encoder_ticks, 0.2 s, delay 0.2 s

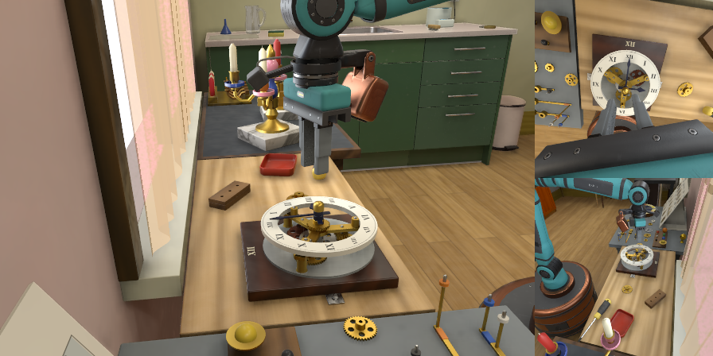R joints -25 5 97 0 78 164, 645 271 173, 0 0 -100, 66 -75 0, 28. Camera 548 897 417, 24 -89 -39, -97 -25 -3
1765,2103,3153,2049,2935,3912,28

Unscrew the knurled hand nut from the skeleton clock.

1770,2096,3186,2049,2911,3913,28
